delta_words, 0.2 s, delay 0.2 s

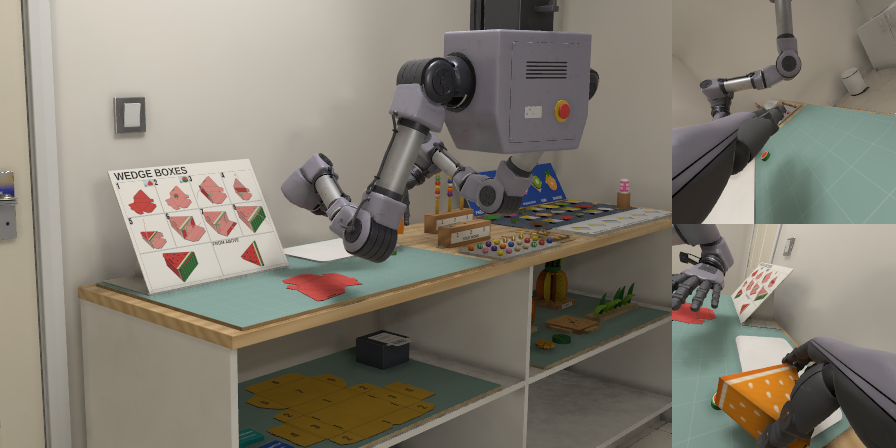R 146 401 2472, -15 94 -31, -98 -18 -7, 90, tips 15 -6 125, 26 104 125, 5 93 125, -15 93 122, -37 92 108. L 59 419 2196, 28 94 19, -78 34 -52, 29, tips 56 -104 74, 30 -143 97, 5 -153 102, -20 -145 98, -44 -122 85. Base. Camera 1297, 0 17 99, 100 0 0

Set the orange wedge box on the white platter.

R left 1 tipaway 0 close 14t501508502i499491502m500497500r500500500l500501500 L left 1 tipaway 0i500500500m500499499r500500501l500500500 B581469565
